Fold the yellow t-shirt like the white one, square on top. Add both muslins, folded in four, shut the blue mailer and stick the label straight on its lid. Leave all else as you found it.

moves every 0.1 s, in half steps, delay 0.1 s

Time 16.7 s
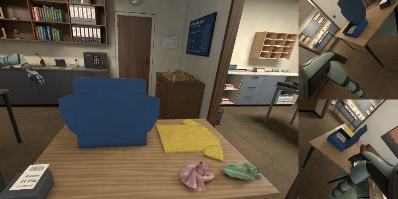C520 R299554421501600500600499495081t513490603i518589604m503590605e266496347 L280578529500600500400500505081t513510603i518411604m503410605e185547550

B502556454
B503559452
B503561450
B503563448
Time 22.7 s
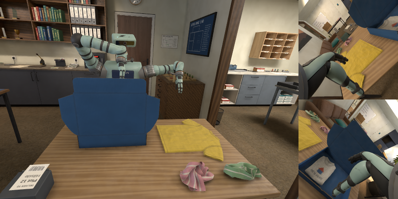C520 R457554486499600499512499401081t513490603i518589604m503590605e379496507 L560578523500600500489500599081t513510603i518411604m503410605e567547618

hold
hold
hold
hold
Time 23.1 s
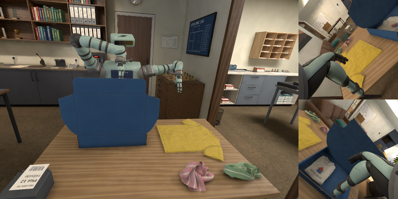C520 R456554486500600499512499401081t513490603i518589604m503590605e379496507 L559577523500600500489500599081t513510603i518411604m503410605e567547618

B500504500
B499513500
B498524500
B498535501
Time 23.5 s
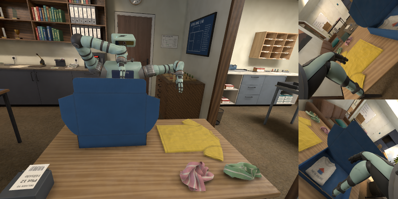C520 R458554486500600499512499401081t513490603i518589604m503590605e382496508 L562577523500600500488500599081t513510603i518411604m503410605e570547618

B497545501
B497553501
B496559501
B496563501
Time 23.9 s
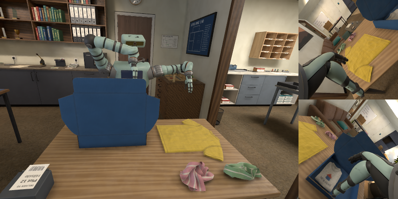C520 R481554490500600499512499401081t513490603i518589604m503590605e401495511 L584578528500600500488500599081t513510603i518411604m503410605e588547622

B496565501
B496564501
B496561501
B496556501
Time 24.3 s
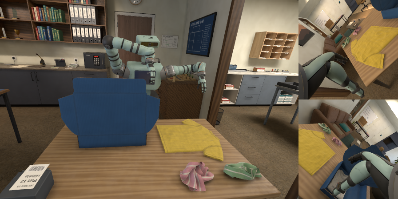C520 R509554496500600499512499401081t513490603i518589604m503590605e428495516 L612578533500600500488500599081t513510603i518411604m503410605e616547628

B497549501
B497541501
B498531501
B499520500
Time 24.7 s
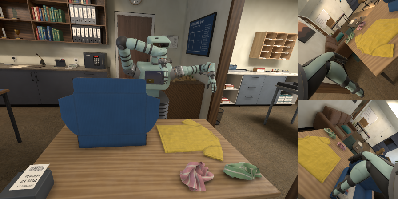C520 R530554500499600499513499401081t513490603i518589604m503590605e450496520 L632578538500600500488500599081t513510603i518411604m503410605e637547632

hold
hold
hold
hold
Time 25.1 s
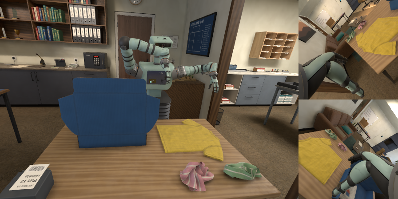C520 R532554500500600499513499401081t513490603i518589604m503590605e454496521 L635578538500600500488500599081t513510603i518411604m503410605e643547633

hold
hold
hold
hold
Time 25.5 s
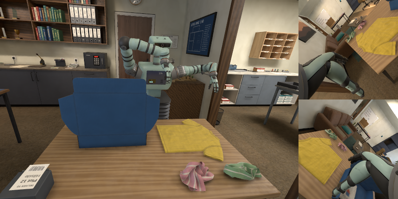C520 R533554500500600499513499401081t513490603i518589604m503590605e455495521 L636578538500600500488500599081t513510603i518411604m503410605e642547633

hold
hold
hold
L501500502
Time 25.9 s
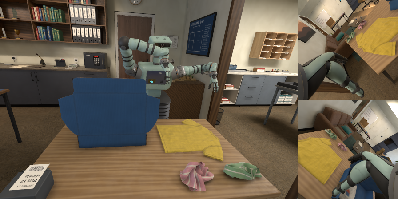C520 R532554500500600499513499401081t513490603i518589604m503590605e455496521 L635578538500600500488500599081t513510603i518411604m503410605e642547633

L501510502501498502500e503512495
L496522501503494503500e506524492
L493536498504492505500e507536489
L489548493504492505500e509550482
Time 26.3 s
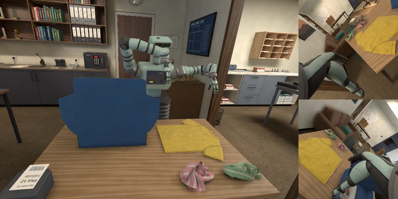C520 R532554500500600499513499401081t513490603i518589604m503590605e455495521 L635582538498600502485498599081t513510603i518411604m503410605e643550632

L484560489506492506500e511556475
Re501502497 L475566481507490508500e511564465
L464570474506492506500e511574456
L451568466504496505500e508572442
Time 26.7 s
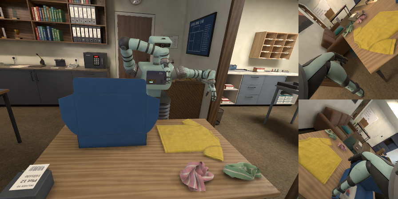C520 R532554500500600499513499401081t513490603i518589604m503590605e455496521 L631596534492600506478493597081t513510603i518411604m503410605e645562627

L436564460503498503500e507570432
L428558454503500501500e506564422
L421546452500504500500e502556417
L417536454497506497500e497552415
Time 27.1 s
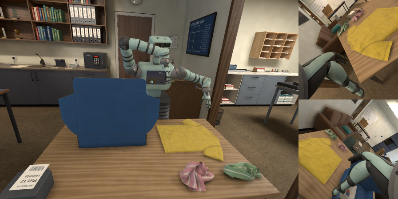C520 R532554500500600499513499401081t513490603i518589604m503590605e455496521 L617611525491599508478490597081t513510603i518411604m503410605e647576612

L419526457494508494500e493542416
L422516463494510494500e492530418
L429508469492508494500e491520427
L441502475492508494500e492512437
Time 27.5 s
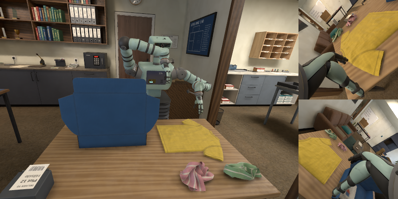C520 R532554500500600499513499401081t513490603i518589604m503590605e455496521 L600616515496600505483494598081t513510603i518411604m503410605e646585594

L454500482492508494500e492508450
L467498488494504496500e494504464
L482496496497502499500e496500480
L492496501
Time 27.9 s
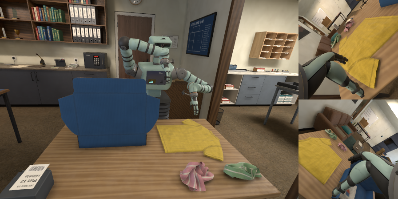C520 R532554500500600499513499401081t513490603i518589604m503590605e455496521 L592617511500600500487500599081t513510603i518411604m503410605e645587582

hold
hold
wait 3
L497494503
L495494504
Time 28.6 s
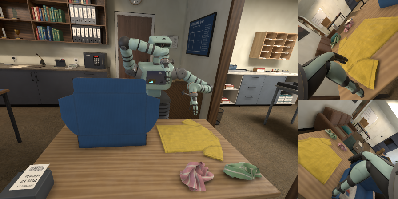C520 R532554500500600499513499401081t513490603i518589604m503590605e455496521 L591617511500600500487500599081t513510603i518411604m503410605e644587582

hold
hold
hold
R496510499t500505501i500495501m500494500 L499500503t500495501i500505501m500506500
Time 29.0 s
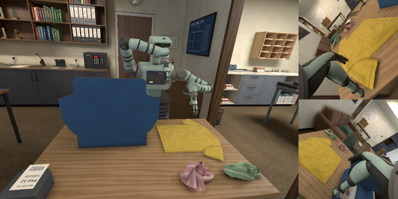C520 R532554500500600499513499401081t513490603i518589604m503590605e455496521 L591616511500600500487500599081t513510603i518411604m503410605e644587581

R494526494t500511501i500489501m500489500 L499502503t500489501i500511501m500511500
R492544488i500488501m500488500 L498506501i500512501m500512500
R492554484t500513500i500488500m500488500 L496508501t500487500i500512500m500512500
R491560484t500512500i500489500m500488500 L496510501t500488500i500511500m500512500
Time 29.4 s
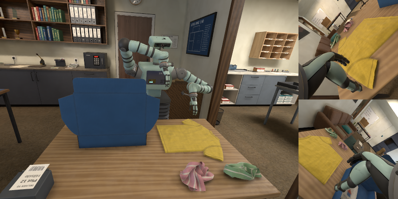C520 R531562498500600499513499401066t513500605i518578606m503579605e455498518 L591618511500600500487500599066t513500605i518422606m503421605e644587582

R489562485t500512500i500489500m500488500 L496510501t500488500i500511500m500512500
R491560486t500510500i500494500m500496500 L496510501t500490500i500506500m500504500
R492560488t500501500i500499500m500499500 L498508501499500498500t500499500i500501500m500501500
R491560486t500503500i500497500m500498500 L499510503t500497500i500503500m500502500
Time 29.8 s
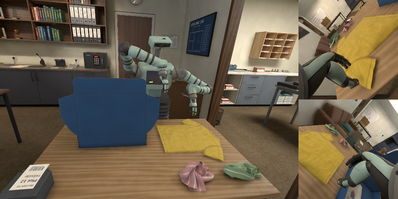C520 R530576494500600499513499401043t513513605i518567606m503568605e456505513 L591621511500600500487500599042t513487605i518433606m504432605e643590583

R491560486t501516497i500488498m500492499 L497510503t501484497i500512498m500508499
R490562489t500501500i500499500m500498500 L496508501t500499500i500501500m500502500
R490562489i500502500 L496508501i500498500
R490560489 L496510501
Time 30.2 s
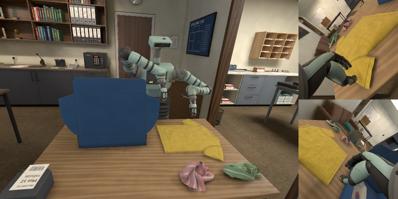C520 R528590491500600499513499401031t513519604i518561605m503564605e458513508 L591624511500600500487500599031t513481604i518439605m504436605e643591583

R490560489m500501500 L496510501m500499500
R491560490 L496510501
R491560490 L497510503
R491562490502500499500 L499510503
